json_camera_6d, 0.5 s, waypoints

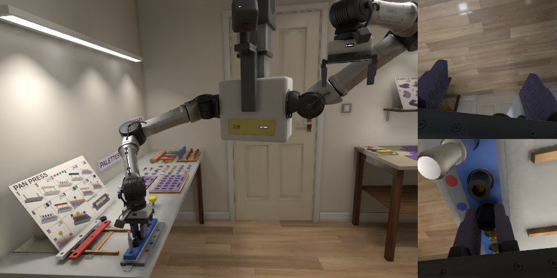R -258 348 863, 5 98 19, -99 3 10, 21. L 364 -152 613, 5 98 19, -90 -4 44, 94. Base. Camera 1333, -5 -98 -19
{"right": {"position": [-0.258, 0.348, 0.863], "rotation": [-0.093, 0.196, -0.976, -0.994, 0.031, 0.101], "gripper": 0.021}, "left": {"position": [0.364, -0.152, 0.613], "rotation": [-0.442, 0.193, -0.876, -0.896, -0.042, 0.442], "gripper": 0.094}, "base": [0.000, 0.000, 0.000]}

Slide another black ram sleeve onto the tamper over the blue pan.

{"right": {"position": [-0.257, 0.352, 0.863], "rotation": [-0.093, 0.195, -0.976, -0.994, 0.030, 0.101], "gripper": 0.034}, "left": {"position": [0.364, -0.152, 0.613], "rotation": [-0.441, 0.193, -0.876, -0.896, -0.042, 0.442], "gripper": 0.094}, "base": [0.000, 0.000, 0.000]}
